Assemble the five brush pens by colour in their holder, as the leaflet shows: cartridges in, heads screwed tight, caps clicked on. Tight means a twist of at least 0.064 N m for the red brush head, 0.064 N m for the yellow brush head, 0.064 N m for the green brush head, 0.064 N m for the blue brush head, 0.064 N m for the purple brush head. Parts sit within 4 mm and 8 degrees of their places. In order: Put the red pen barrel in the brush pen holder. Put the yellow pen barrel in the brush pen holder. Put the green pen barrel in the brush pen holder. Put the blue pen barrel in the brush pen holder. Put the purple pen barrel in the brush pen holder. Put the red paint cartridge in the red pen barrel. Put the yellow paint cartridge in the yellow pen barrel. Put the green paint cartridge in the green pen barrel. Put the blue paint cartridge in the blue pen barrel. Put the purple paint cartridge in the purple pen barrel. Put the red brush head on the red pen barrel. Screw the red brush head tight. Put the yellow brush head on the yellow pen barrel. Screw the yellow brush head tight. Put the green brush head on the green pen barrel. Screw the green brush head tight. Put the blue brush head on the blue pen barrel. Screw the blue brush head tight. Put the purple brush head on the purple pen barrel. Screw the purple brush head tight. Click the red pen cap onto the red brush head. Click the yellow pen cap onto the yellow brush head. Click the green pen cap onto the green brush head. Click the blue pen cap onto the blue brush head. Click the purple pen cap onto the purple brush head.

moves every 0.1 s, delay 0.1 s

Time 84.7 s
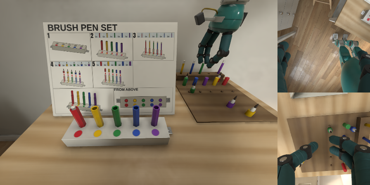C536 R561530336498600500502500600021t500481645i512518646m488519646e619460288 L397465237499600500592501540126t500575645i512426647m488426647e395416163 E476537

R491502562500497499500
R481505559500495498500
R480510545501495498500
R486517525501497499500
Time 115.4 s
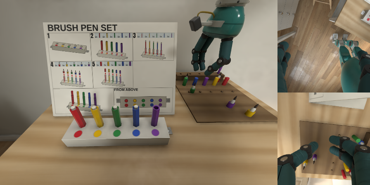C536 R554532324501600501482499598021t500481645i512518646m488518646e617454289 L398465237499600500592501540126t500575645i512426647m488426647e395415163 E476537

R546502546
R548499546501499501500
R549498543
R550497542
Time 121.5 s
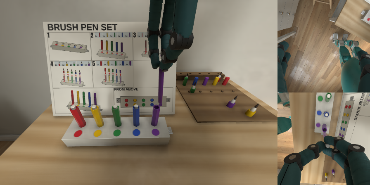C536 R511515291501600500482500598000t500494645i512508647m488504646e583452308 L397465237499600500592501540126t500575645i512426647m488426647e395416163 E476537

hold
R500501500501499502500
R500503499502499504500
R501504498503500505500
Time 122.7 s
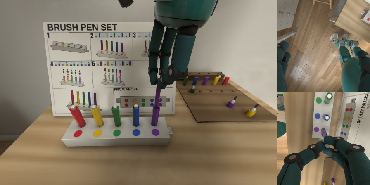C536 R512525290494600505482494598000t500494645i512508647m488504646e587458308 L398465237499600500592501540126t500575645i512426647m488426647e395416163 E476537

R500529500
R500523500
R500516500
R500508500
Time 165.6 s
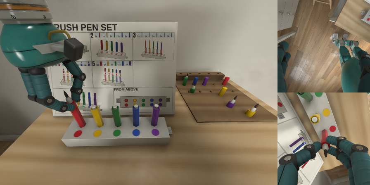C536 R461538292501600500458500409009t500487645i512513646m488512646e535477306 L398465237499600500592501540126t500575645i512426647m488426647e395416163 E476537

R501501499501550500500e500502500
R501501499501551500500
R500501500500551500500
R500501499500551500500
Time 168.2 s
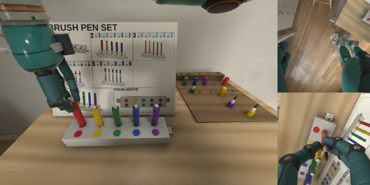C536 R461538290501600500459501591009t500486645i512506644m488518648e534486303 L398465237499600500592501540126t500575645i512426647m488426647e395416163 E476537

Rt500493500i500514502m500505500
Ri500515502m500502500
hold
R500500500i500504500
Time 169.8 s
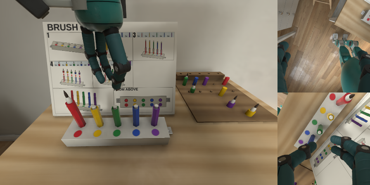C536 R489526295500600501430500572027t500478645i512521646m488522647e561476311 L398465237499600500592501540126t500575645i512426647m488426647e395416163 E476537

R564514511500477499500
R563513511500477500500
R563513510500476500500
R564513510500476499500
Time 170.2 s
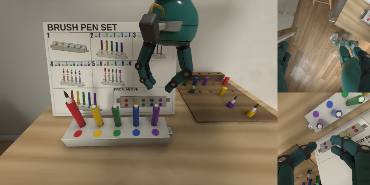C536 R516532299500600501410499544027t500478645i512521646m488522647e591475306 L398465237499600500592501540126t500575645i512426647m488426647e395416163 E476537

R563512510500476499500
R563511511500476499500
R564510512500475499500
R564508511500475500500
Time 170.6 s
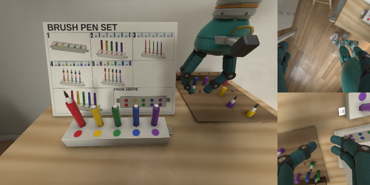C536 R544537303500600501401500510027t500478645i512521646m488522647e617467291 L398465237499600500592501540126t500575645i512426647m488426647e395416163 E476537

R565507510500475500500
R565506506500475499500
R565506502500475499500
R563507498500476500500
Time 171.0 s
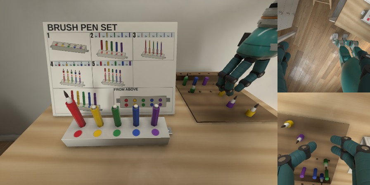C536 R572540307500600500403500474027t500478645i512521646m488522647e630450272 L398465237499600500592501540126t500575645i512426647m488426647e395416163 E476537

R556509497500479500500
R537515498500486499500
R517519499500493499500
R505514499
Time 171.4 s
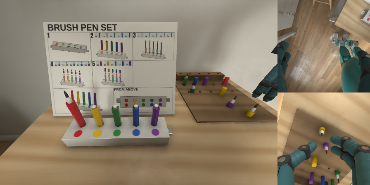C536 R594545306500600500415500447027t500478645i512521646m488522647e632438262 L398465237499600500592501540126t500575645i512426647m488426647e395416163 E476537

hold
hold
R499500500
R499502500
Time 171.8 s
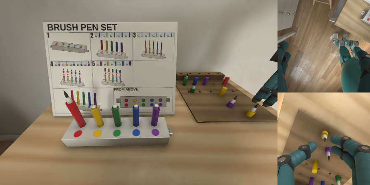C536 R596548305500600500416500445027t500478645i512521646m488522647e632440263 L398465237499600500592501540126t500575645i512426647m488426647e395416163 E476537

R500510501
R500519500
R500524500
R500523500
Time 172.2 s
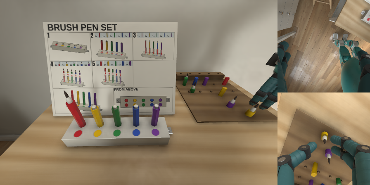C536 R596552305500600500416500445027t500478645i512521646m488522647e632443265 L398465237499600500592501540126t500575645i512426647m488426647e395416163 E476537

R500518500
R500512500
R500506500
hold
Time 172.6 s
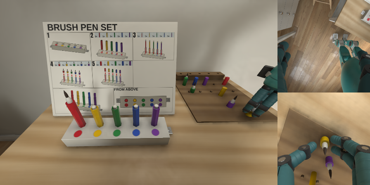C536 R595560305500600500416500445027t500478645i512521646m488522647e633449268 L398465237499600500592501540126t500575645i512426647m488426647e395416163 E476537

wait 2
Rt500504500i500496500m500494499
R501500499
Rt500504500i500496500m500494499
Rt500504500i500496500m500495500
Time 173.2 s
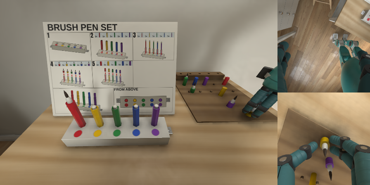C536 R596561305500600500416500445021t500480645i512518646m488518647e633449268 L398465237499600500592501540126t500575645i512426647m488426647e395416163 E476537

Rt500504500i500496500m500496500
Rt500504500i500496500m500496500
Rt500499500i500496500m500500501
Rt500499500i500496500m500501500
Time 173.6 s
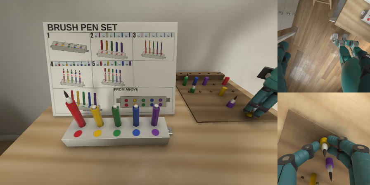C536 R596561305500600500416500445013t500484645i512514646m488514647e633449268 L398465237499600500592501540126t500575645i512426647m488426647e395416163 E476537

Rt500501499i500501500m500498499
Rt500508498i500498499m500494498
Rt500511496i500495498m500492497
R500499500t500511496i500493497m500492497
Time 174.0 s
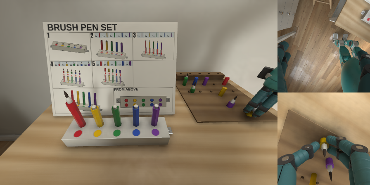C536 R596561305500600500416500445013t500484645i512513646m488514647e633449268 L398465237499600500592501540126t500575645i512426647m488426647e395416163 E476537

R500493500t500510496i500492497m500490496
R499484500t500510496
R494472500500496500500
R486463501500491500500
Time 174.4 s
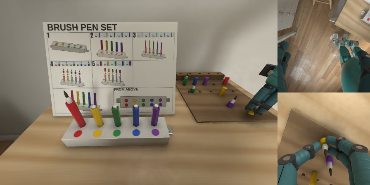C536 R596559305500600500416500445009t500486645i512511646m488513646e633447266 L398465237499600500592501540126t500575645i512426647m488426647e395416163 E476537

R470464502500481500500
R455470503499471500500t500511496m500489496
R447476503499466500500t500512495i500491497m500488496
R444480502500464500500t500514494i500490496m500487495
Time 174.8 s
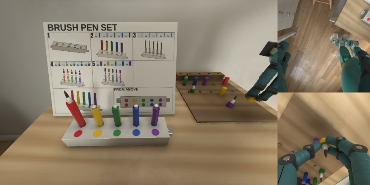C536 R584543306500600500434500425009t500486645i512511646m488513646e632443266 L398465237499600500592501540126t500575645i512426647m488426647e395416163 E476537

R442483498500465500500e485530533
R439485495499466500500
R437487492499467500500
R436491489499468501500
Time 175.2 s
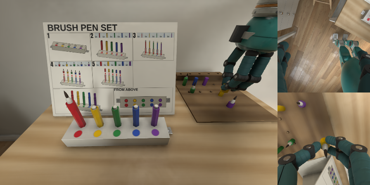C536 R559535306500600500480500402008t500487645i512511646m488513647e626456280 L398465237499600500592501540126t500575645i512426647m488426647e395415163 E476537

R437493489500469501500
R437494488500468500500
R437496488500466500500
R436497488500465500500
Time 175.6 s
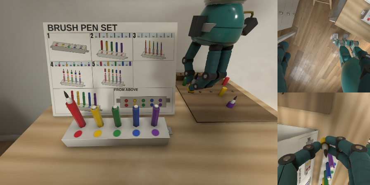C536 R532532301500600499528499404008t500487645i512511646m488513647e606471298 L398465237499600500592501540126t500575645i512426647m488426647e395415163 E476537

R436497489500465501500
R437496488500465501500
R437496488500465500500
R437497488501466500500
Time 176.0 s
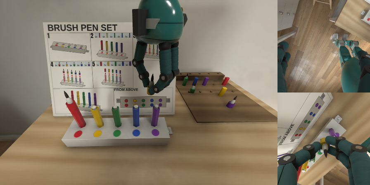C536 R504530297501600499573499432008t500487645i512511646m488513647e578477309 L398465237499600500592501540126t500575645i512426647m488426647e395415163 E476537

R439498489501467501500
R444499490500469501500
R462507493500478501500
R481515496500489501500
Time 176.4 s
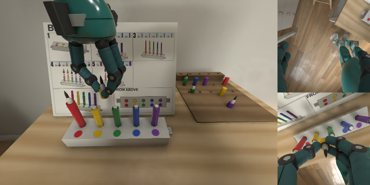C536 R478529292501600499597498474008t500487645i512511646m488513647e550477309 L398465237499600500592501540126t500575645i512426647m488426647e395415163 E476537

R494512499500496501500
hold
hold
hold
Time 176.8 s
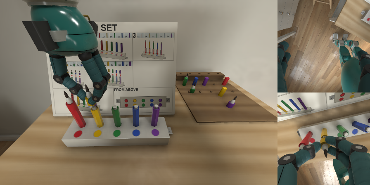C536 R473533291501600499599499485008t500487645i512511646m488513647e545479308 L398465237499600500592501540126t500575645i512426647m488426647e395415163 E476537

R500504501500500498500
R500507501499500496500
R500509500
R500508500499503499500
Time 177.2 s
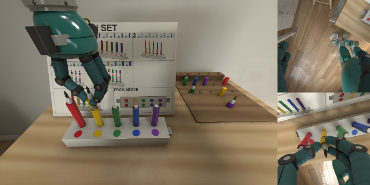C536 R473535291504600499599496485008t500487645i512511646m488513647e544479308 L398465237499600500592501540126t500575645i512426647m488426647e395416163 E476537

R500506500500517500500
R500502501500533500500
R501502501500545500500e503504501
R501502501500553499500
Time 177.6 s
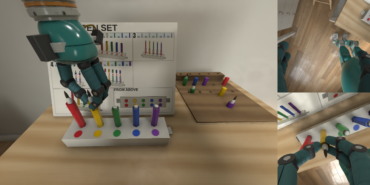C536 R473537292504600497592495462008t500487645i512511646m488513646e544481307 L398465237499600500592501540126t500575645i512426647m488426647e395416163 E476537

R502502501500556499500
R502501501501555500500m500486494
R502502501501556500500
R501502500500555500500
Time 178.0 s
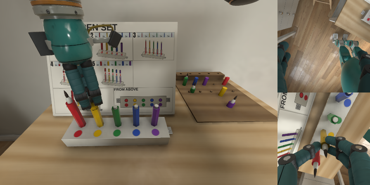C536 R473537292502600496547495412008t500487645i512511646m488513646e546483308 L398465237499600500592501540126t500575645i512426647m488426647e395416163 E476537

R501501500500556500500
R502502500500556500500
R502502499500556500500
R501502499500555499500
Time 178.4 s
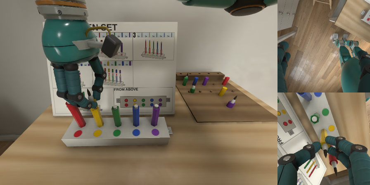C536 R474537292498600497458496409008t500487645i512511646m488512646e548487307 L397465237499600500592501540126t500575645i512426647m488426647e395416163 E476537

R500502499500555499500
R501502499500556500500e500506498
R501502499500556500500e501497501
R500502499500555500500
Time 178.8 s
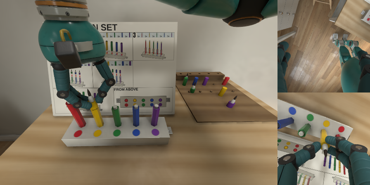C536 R474537291497600499405497468008t500487645i512511646m488512646e548491306 L397465237499600500592501540126t500575645i512426647m488426647e395416163 E476537

R500502499500555500500e497499500
R500502499500556500500e497497501
R500501500501556499500e496497500
R499501499500556499500e495495500
